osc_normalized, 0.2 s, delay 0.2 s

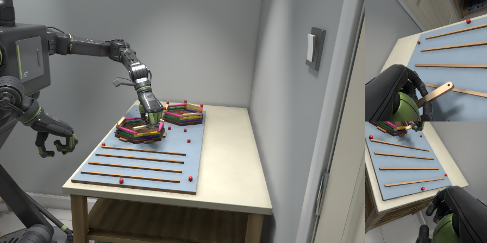R 352 -343 140, 1 0 -100, 76 65 1, 8, tips 18 30 107, 18 64 108, 7 43 74, -10 40 66, -21 39 60. L 514 56 89, 0 -1 -100, -67 74 0, 2, tips 18 -34 107, 19 -57 108, 6 -44 67, -10 -42 61, -21 -40 55. Base. Camera 760 -1135 557, -9 94 -34, 99 11 5

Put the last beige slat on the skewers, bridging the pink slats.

[0.000, 0.000, 0.000, 0.000, 0.000, 0.000, 0.82, 0.000, 0.000, 0.000, 0.000, 0.000, 0.000, 0.000, 0.000, 0.000, 0.000, 0.000, 0.000, 0.000, 0.000, 0.000, -0.020, 0.089, -0.033, -0.002, -0.001, -0.093, 1.00, 0.000, 0.000, 0.000, 0.000, 0.000, 0.000, 0.000, 0.000, 0.000, 0.000, 0.000, 0.000, 0.000, 0.000, 0.000, 0.000, 0.000, 0.000]
